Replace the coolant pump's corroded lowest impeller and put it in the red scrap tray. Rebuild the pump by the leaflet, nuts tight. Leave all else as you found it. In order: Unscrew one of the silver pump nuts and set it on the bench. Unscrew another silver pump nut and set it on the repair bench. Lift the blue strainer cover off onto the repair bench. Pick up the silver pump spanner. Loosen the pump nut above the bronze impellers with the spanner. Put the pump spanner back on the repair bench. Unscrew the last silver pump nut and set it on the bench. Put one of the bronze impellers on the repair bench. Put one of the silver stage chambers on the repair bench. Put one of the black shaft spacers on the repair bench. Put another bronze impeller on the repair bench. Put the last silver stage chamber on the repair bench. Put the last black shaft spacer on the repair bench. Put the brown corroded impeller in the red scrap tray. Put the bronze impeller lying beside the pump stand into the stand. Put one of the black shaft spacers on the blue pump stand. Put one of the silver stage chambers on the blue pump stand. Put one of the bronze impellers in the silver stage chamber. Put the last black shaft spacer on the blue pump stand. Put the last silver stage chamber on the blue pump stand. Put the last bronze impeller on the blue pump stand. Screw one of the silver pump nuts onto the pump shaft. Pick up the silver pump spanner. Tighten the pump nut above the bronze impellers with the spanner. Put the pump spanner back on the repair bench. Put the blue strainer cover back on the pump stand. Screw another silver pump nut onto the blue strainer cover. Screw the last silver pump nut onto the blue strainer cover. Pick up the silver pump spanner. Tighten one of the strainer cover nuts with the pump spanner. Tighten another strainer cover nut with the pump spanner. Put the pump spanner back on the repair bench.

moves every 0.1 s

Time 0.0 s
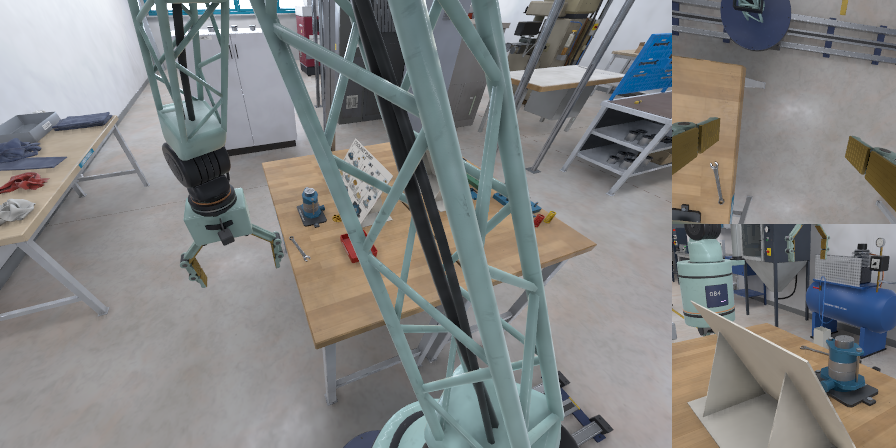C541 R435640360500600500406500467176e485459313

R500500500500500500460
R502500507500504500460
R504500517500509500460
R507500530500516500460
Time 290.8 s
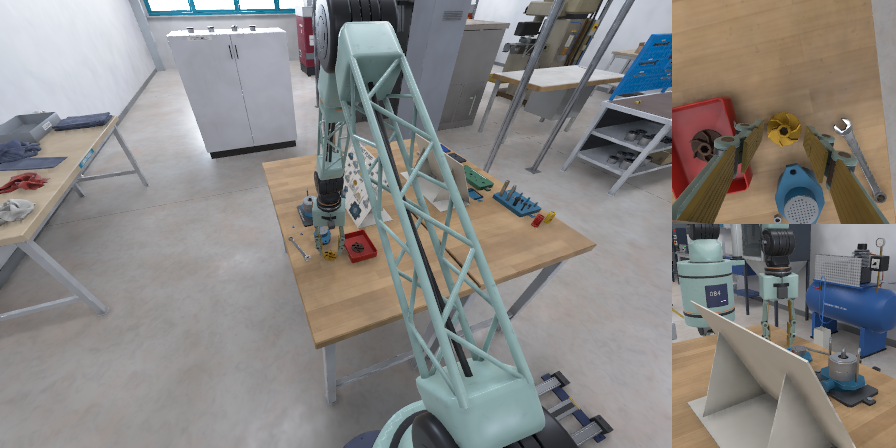C541 R493703440500600500400500503064e506512390

R500512500
R500506499
R500502500
hold
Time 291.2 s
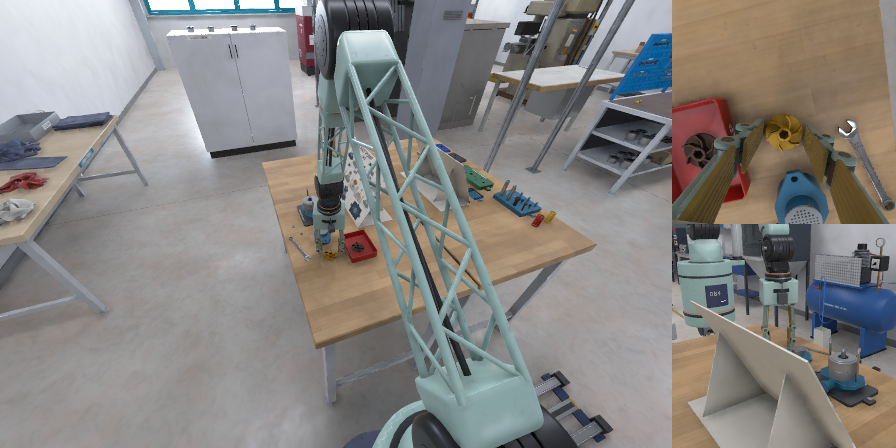C541 R493707439500600500400500503064e506515392

R500500500500500500479
hold
hold
hold
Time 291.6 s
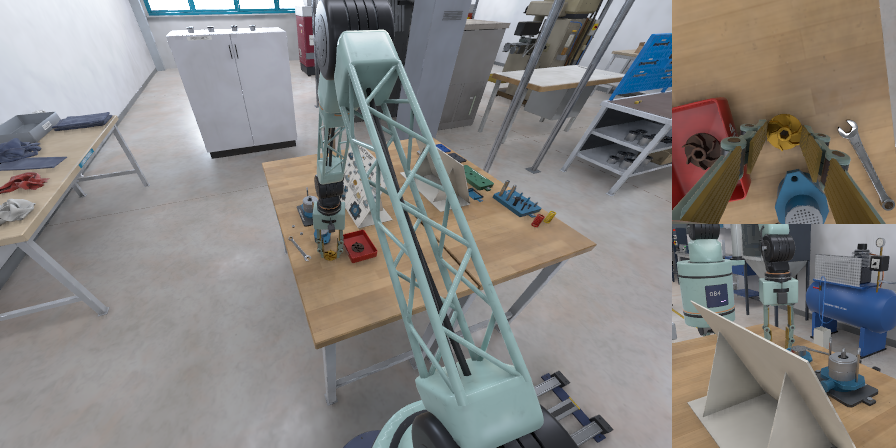C541 R493706440500600500400500503049e506515392

hold
hold
R500501500500500501491
hold
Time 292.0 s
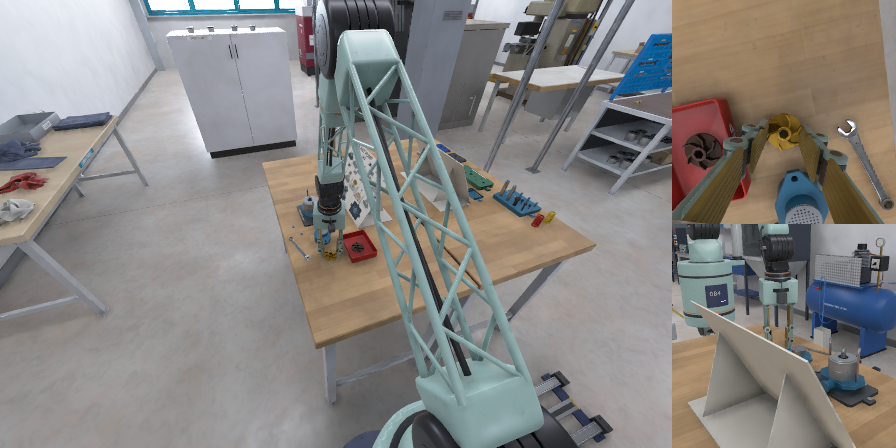C541 R493706440500600500400500503049e506515392

R500501500500500500500
hold
hold
R500489500
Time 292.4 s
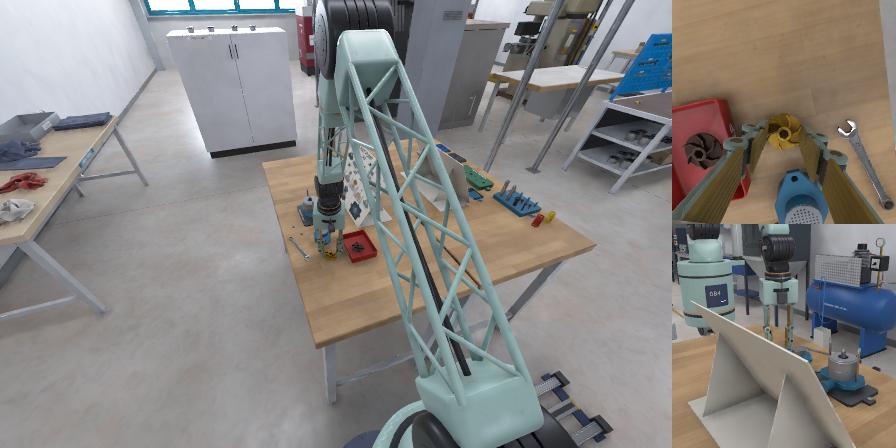C541 R493706439500600500400500503049e506515392

R499476501
R498461505
R496453511
R493452519
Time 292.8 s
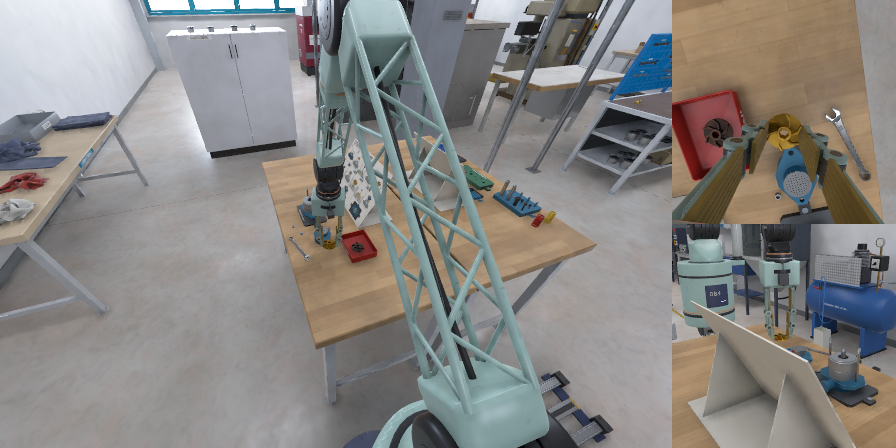C541 R492688443500600501400500503049e508504385

R490455528
R486464538
R484470543
R483478547
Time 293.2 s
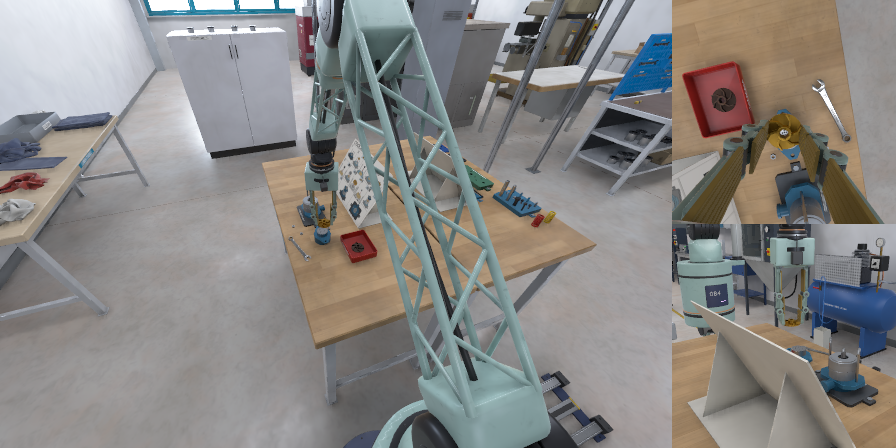C541 R486673459500600499400500503049e508501383

R483484550
R482489552
R481494552
R481498553
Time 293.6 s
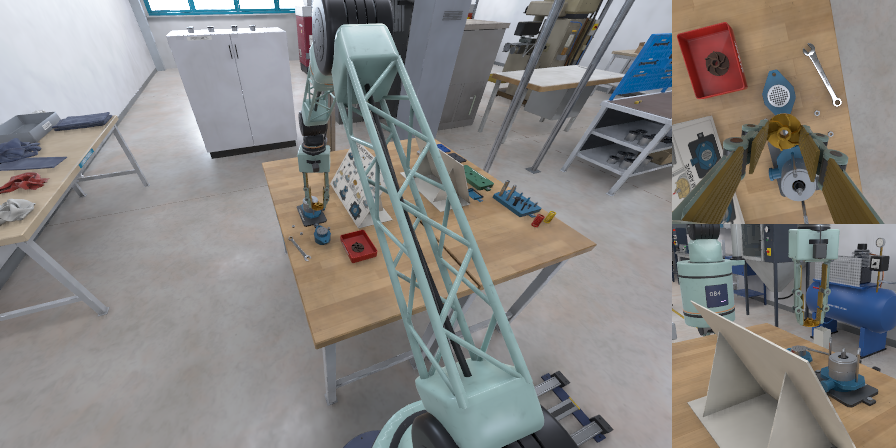C541 R478668481501600498400501503049e505512390

R481500553
R481502553
R482505552
R484510546
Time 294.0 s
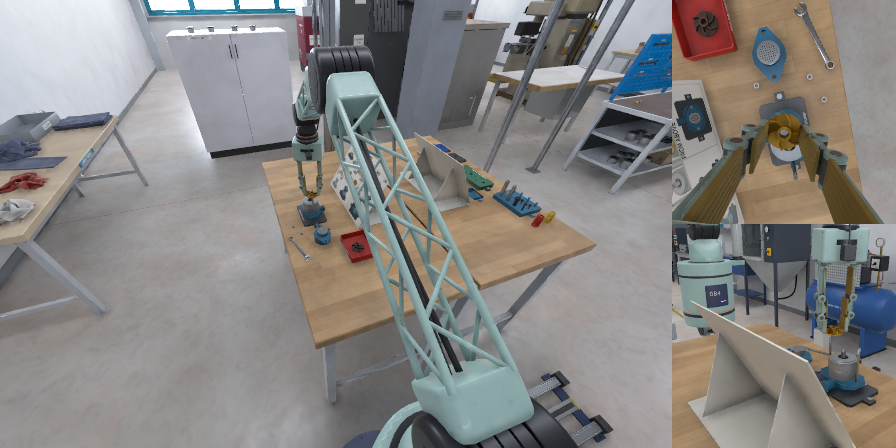C541 R470669503501600497400501503049e501533401

R487514536
R493516521
R497515509
R499509503
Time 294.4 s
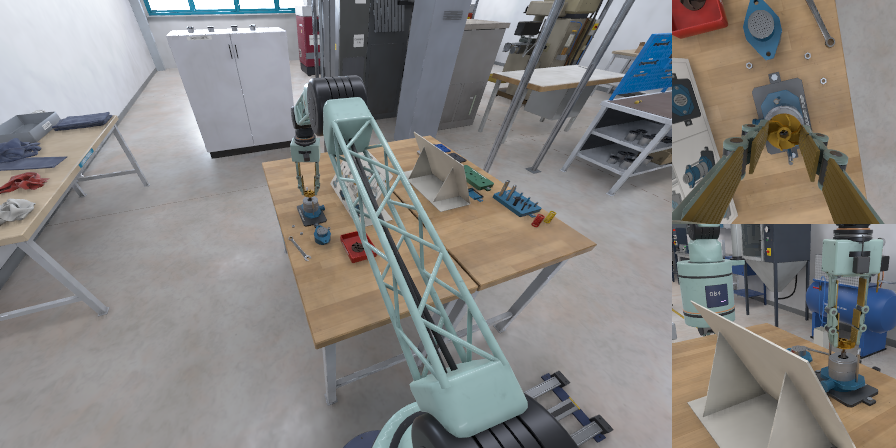C541 R467675511500600499400500503049e499547406

hold
hold
hold
R501502500
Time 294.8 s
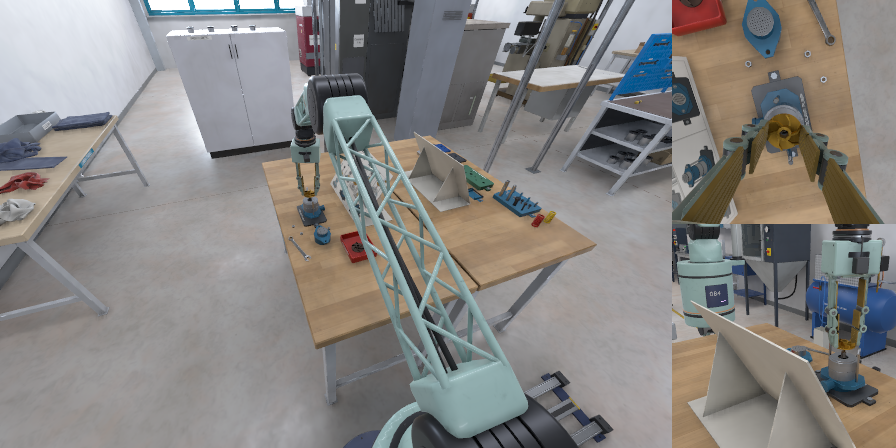C541 R467675511500600500400500503049e499546406

R501504500500499500500
R500507500
R500509500
R500510500
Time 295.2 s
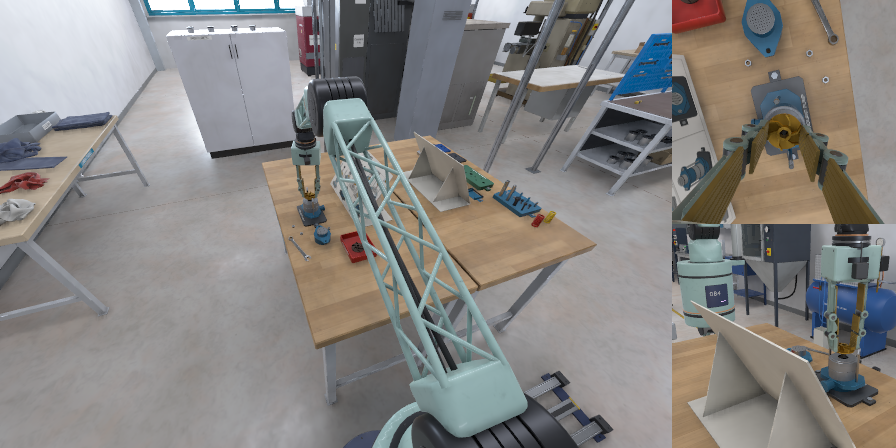C541 R467678511500600500400500502049e499548407

R500510500
R500510500
R500510500
R500506500
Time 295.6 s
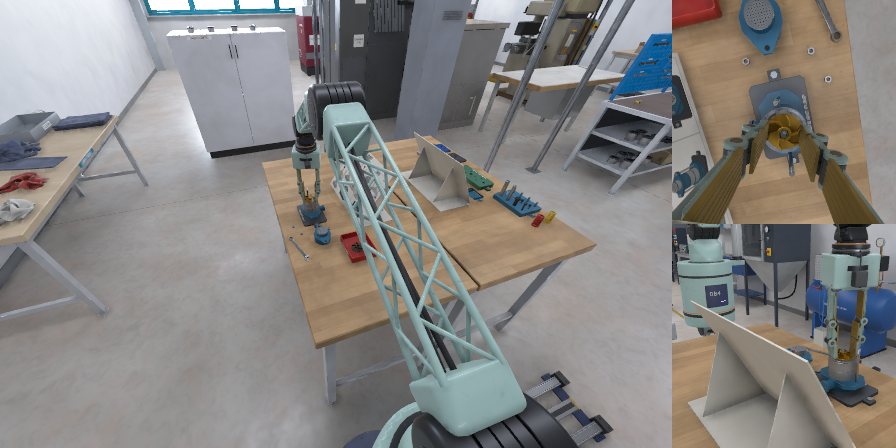C541 R467683511500600500400500502049e499550407

hold
hold
hold
R500501500500500500513
hold
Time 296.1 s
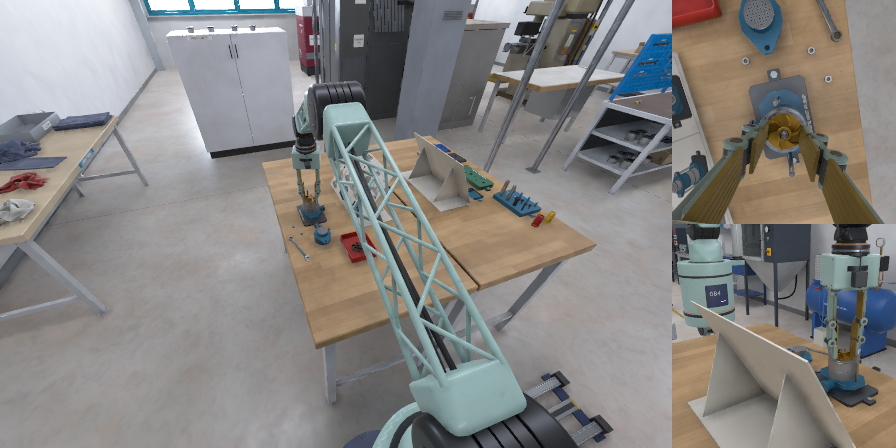C541 R467683511500600500400500502049e499550407

hold
hold
hold
R500499500
R500494500
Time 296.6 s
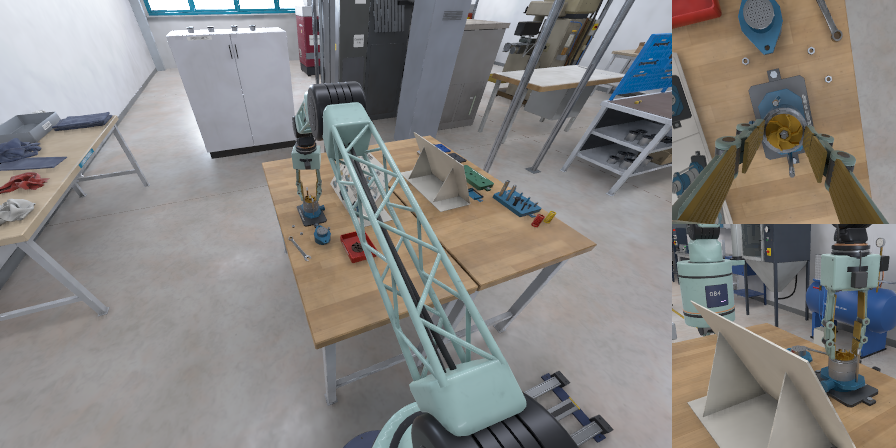C541 R467683511500600500400500502062e499550407

R500484500
R499476498500498500500
R499474496500496500500
R497478489499489500500
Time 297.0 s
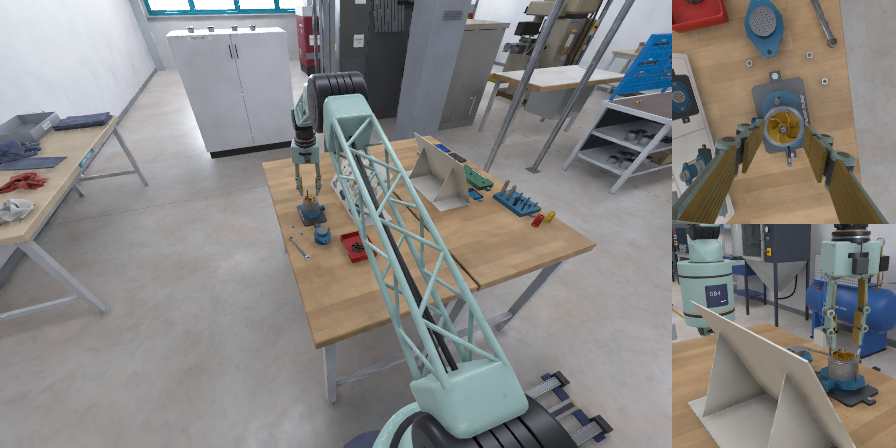C541 R467674510500600501400500499062e499544405

R495484478499478500500
R492491470500469500460
R490496463500463499500
R490501462499461499500
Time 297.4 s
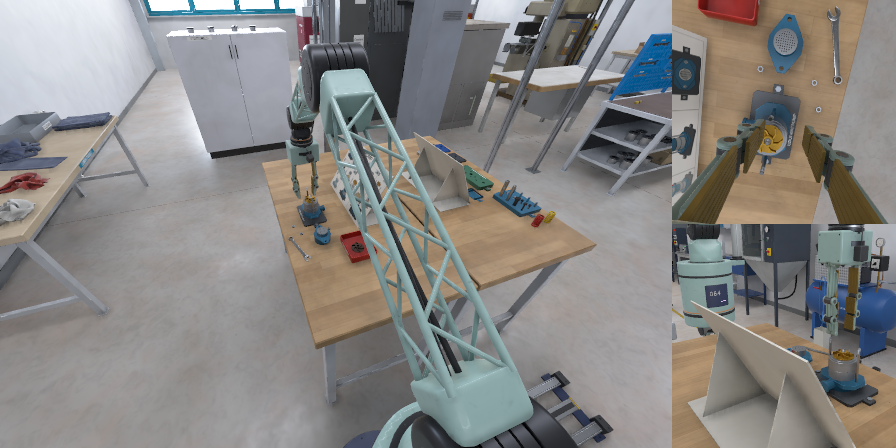C541 R464670498499600502410500456055e497529398

R491505461498460499500
R491511462498461500500
R490520463498463500500
R492530468498468499500
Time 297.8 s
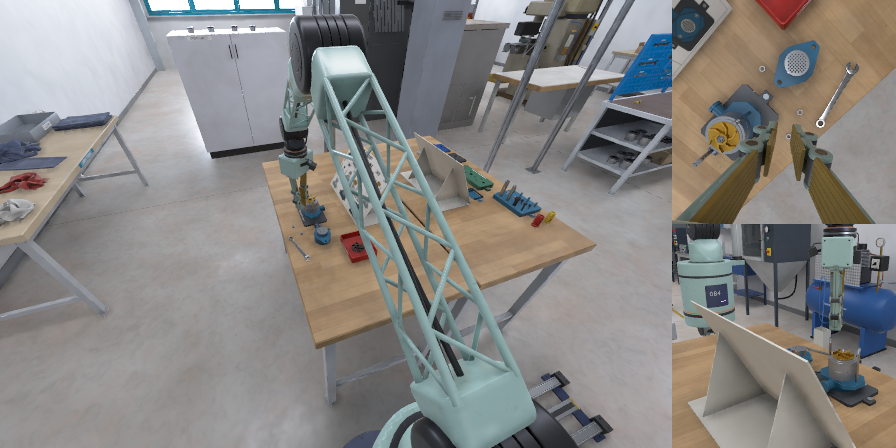C541 R460675481499600501450501413022e494520392

R494540476499475500500
R496545485499485500500
R499547493499494500500
R500540499
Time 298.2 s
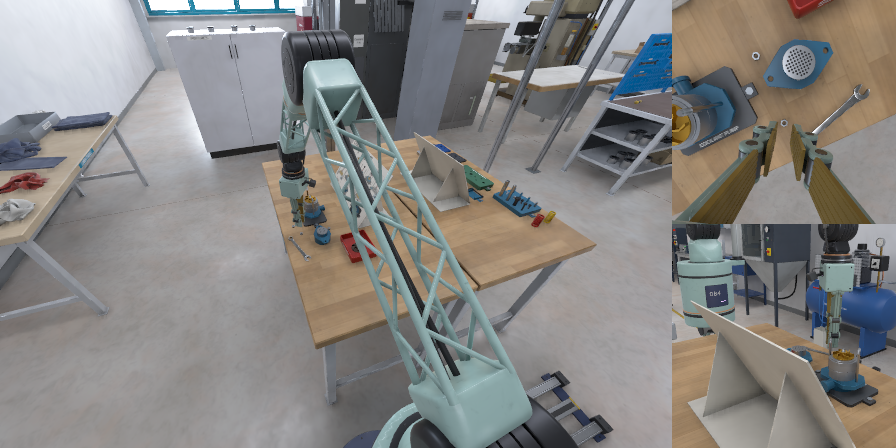C541 R458694474500600500475500403022e489528394

R501529500
R500515500
R500506500
hold
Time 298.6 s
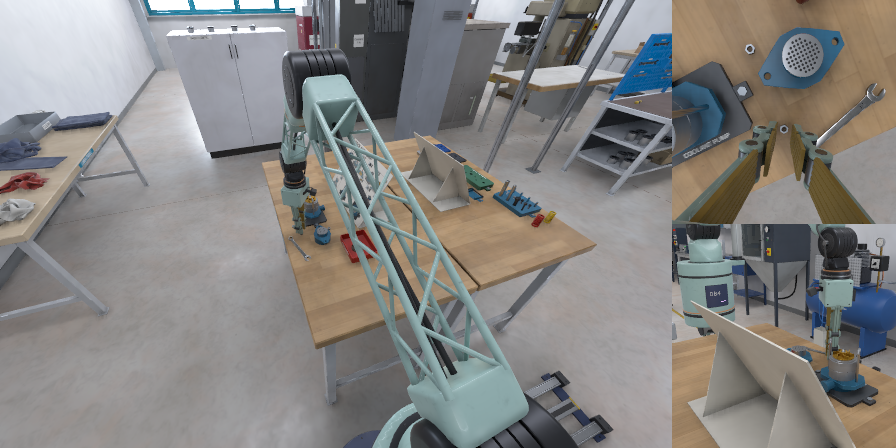C541 R458702474500600500474500403022e489534397

hold
hold
R500507500
R500513500
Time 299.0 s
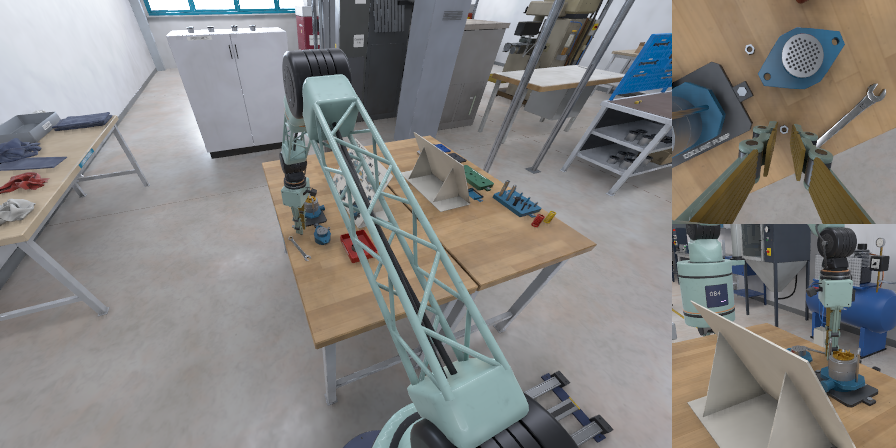C541 R458703474500600500474500403022e488534397

R500515500
R500511500
R500506500
hold
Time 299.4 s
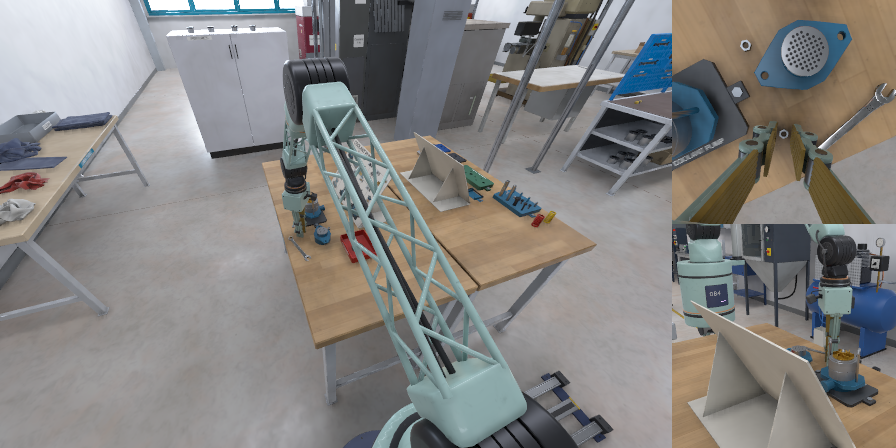C541 R458708474500600500474500403022e488538399

R500501500500501500487
hold
R500501500500500500500
R500501500
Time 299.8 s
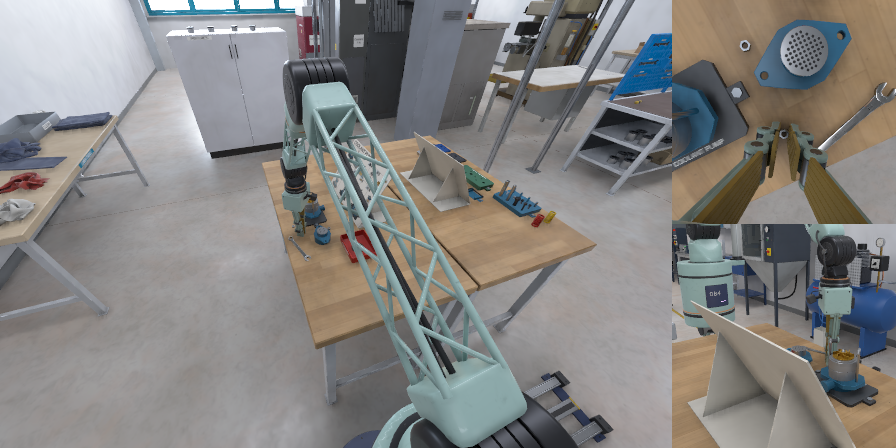C541 R458708474500600500474500404013e488538399

hold
hold
R500501500500500500495
R500501500500500500504
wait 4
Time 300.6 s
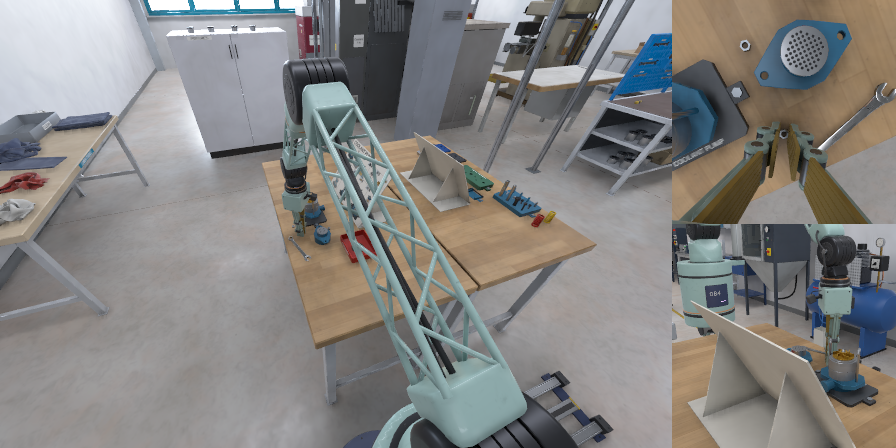C541 R458708474500600500474500404012e488538399

R500491501
R500480501
R501466502500499500500
R501459504
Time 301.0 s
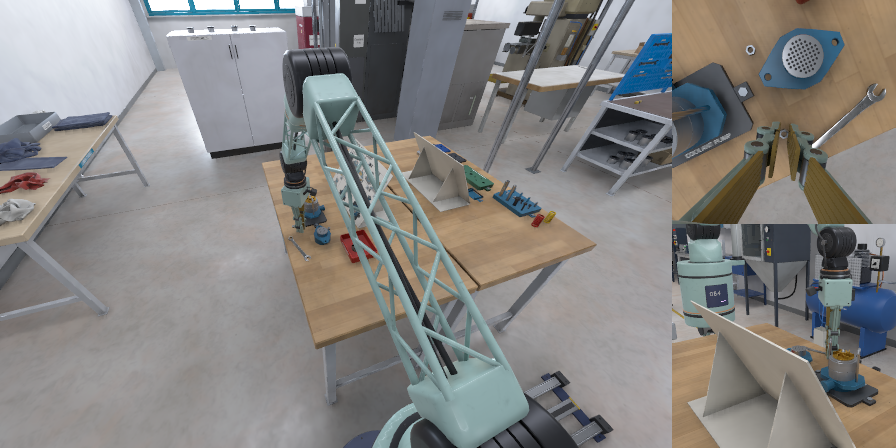C541 R458700474500600501474501403012e489532396

R502455509499497500500
R503454514499496500500
R505458520498494499500
R506462527499492499500
